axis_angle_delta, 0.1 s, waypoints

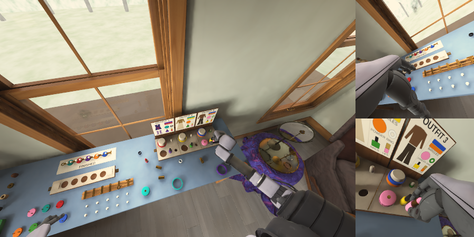R 369 -495 100, 0 -1 -100, 75 -66 0, 13, tips 15 33 124, 22 62 125, 5 60 125, -12 43 56, -28 40 51. L 430 400 239, 0 0 -100, -100 0 0, 96, tips 15 12 123, 26 -105 124, 5 -106 125, -16 -106 122, -40 -102 103. Base. Camera 219 -43 908, 47 -35 -81, -59 -81 0

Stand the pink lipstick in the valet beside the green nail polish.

right position: 6.0 8.0 -1.5; rotation: 0.01 0.00 1.00 16.5; gripper: 0.0; thumb: 0.1 0.9 -0.3; index: 0.0 -0.6 -0.2; middle: 0.0 -0.4 -0.2; ring: 0.0 0.0 0.0; little: 0.0 0.0 0.0
left position: 0.0 0.0 0.0; rotation: -0.98 0.16 -0.08 0.1
base: 0.0 0.0 0.0
